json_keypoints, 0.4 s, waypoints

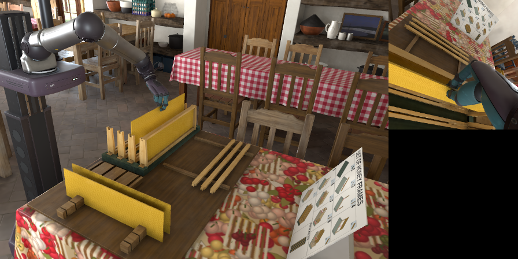R 495 279 973, 1 -2 -100, 99 -17 1, 0, tips 15 39 125, 24 50 126, 6 54 124, -10 43 56, -22 42 51. Base. Camera 1234 -802 1526, -41 79 -45, 88 48 5
{"arm": {"points": [493.8, 280.9, 1092.8, 485.1, 280.4, 972.7, 504.8, 277.1, 972.9], "thumb": [14.8, 38.8, 124.5], "index": [24.0, 50.5, 125.7], "middle": [6.2, 53.8, 124.4], "ring": [-9.9, 43.5, 55.5], "little": [-22.0, 42.1, 50.8]}, "base": [0.0, 0.0, 0.000]}

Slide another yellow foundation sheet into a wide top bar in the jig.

{"arm": {"points": [494.2, 281.2, 1040.2, 485.3, 279.6, 920.1, 505.2, 276.2, 920.4], "thumb": [19.3, 53.5, 119.5], "index": [22.8, 47.4, 124.0], "middle": [6.3, 49.0, 122.3], "ring": [-10.0, 42.9, 55.7], "little": [-21.5, 41.7, 50.8]}, "base": [0.5, 0.0, 0.000]}
